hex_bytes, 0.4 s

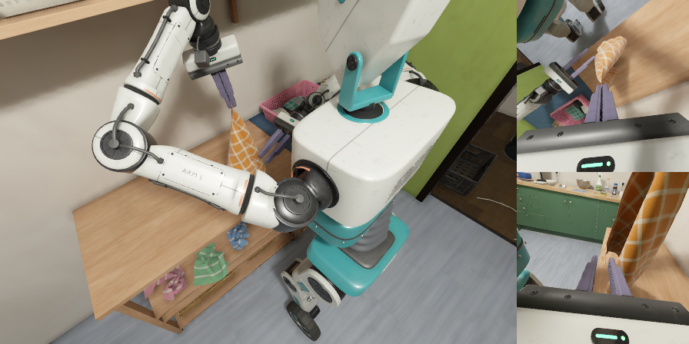R -28 562 561, -70 37 -61, -66 0 75, 25. L -111 356 585, 12 97 20, -97 15 -19, 2. Base. Camera 773, -7 75 66, 100 9 0

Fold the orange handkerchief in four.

7DF8059BB800800800CEB800800800800800800FFF800800800
